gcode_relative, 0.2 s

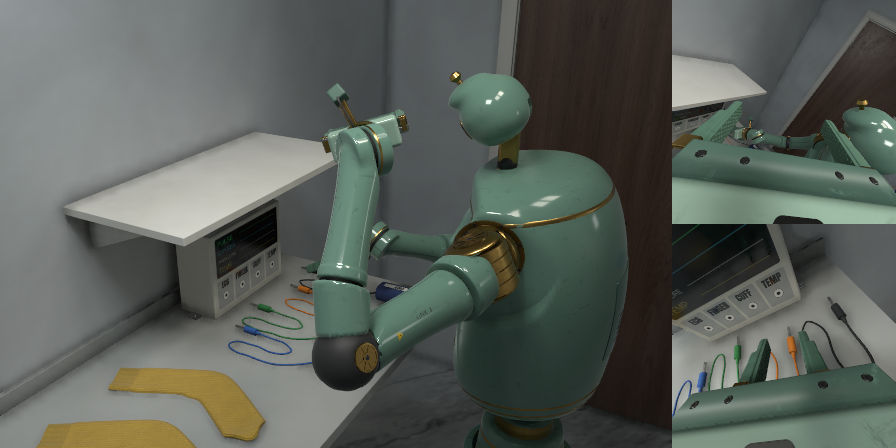R 563 -183 83, 84 -10 -53, -23 -96 -18, 40. L 310 170 561, 33 -94 -7, -89 -34 29, 110. Base. Camera -86 1271 868, 35 -85 -39, -93 -38 0

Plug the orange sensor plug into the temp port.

T1 G91 G1 X1.4 Y2.3 Z-6.7 A-4.6 B6.1 C1.5 S40.1
